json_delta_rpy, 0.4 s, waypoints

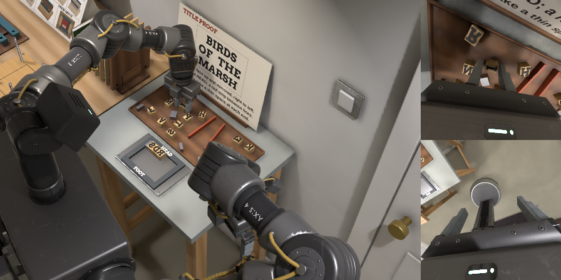R 343 -177 1259, 0 0 -100, 0 -100 0, 110. L 585 466 876, 0 0 -100, 39 -92 0, 34. Camera -18 -676 2347, 33 52 -79, 86 -51 1

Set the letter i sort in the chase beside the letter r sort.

{"right": {"position": {"x": 0.2, "y": -0.1, "z": -0.1}, "rotation": {"roll": 0.0, "pitch": 0.0, "yaw": -0.1}}, "left": {"position": {"x": 0.3, "y": 0.1, "z": 1.4}, "grip": 0.00}}
